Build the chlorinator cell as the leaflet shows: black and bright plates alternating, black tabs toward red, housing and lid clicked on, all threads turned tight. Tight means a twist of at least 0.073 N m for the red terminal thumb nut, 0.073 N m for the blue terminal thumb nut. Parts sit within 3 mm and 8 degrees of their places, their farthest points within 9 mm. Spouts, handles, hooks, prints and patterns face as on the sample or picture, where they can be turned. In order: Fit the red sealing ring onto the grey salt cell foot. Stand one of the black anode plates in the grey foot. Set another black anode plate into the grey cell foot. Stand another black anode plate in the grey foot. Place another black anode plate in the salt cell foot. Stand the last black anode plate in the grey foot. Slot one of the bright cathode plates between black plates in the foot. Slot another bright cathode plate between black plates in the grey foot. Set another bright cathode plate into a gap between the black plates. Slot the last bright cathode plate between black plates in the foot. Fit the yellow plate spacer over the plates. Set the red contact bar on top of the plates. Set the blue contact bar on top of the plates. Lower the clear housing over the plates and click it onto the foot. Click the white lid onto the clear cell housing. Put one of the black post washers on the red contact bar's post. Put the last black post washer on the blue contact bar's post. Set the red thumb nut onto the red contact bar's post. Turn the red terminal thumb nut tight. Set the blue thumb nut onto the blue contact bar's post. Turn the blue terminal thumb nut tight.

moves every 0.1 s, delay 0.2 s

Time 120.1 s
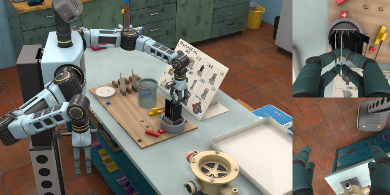C532 R443727517500600500491500600112t519434631i519566631m481566631r481434631e375704531 L541762668500600501441499581000t519507630i519495631m481495631r481505631e477695709

Lt500509500i500491500m500491500r500509500
Lt500510500i500490500r500509500
Lt500506500i500493500m500493500
Lr500504500
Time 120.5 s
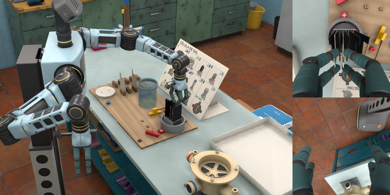C532 R443727517500600500491500600112t519434631i519566631m481566631r481434631e375704531 L541762668500600501441500581009t518513630i519488631m481488631r481511631e477695709

L498495501
L498487501t500499501
L497476504500502500500
L494467509500504500500
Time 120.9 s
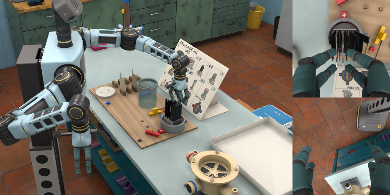C532 R443727517500600500491500600112t519434631i519566631m481566631r481434631e375704531 L541762668500600501441499581018t518518630i519483631m481484631r481516631e477695710

L487468520500510500500
L477480535499519500500
L468493549499526500500
L462503558499531500500
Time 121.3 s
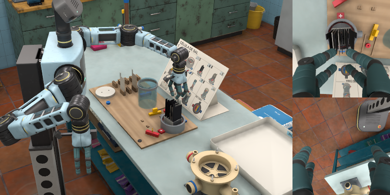C532 R443727517500600500491500600112t519434631i519566631m481566631r481434631e375704531 L539753671500600501446500584017t518517631i519483631m481483631r481517631e476691714

L460506561500532501500
L459508561500533501500
L460508561500533501500
L460508561500534501500e455499548
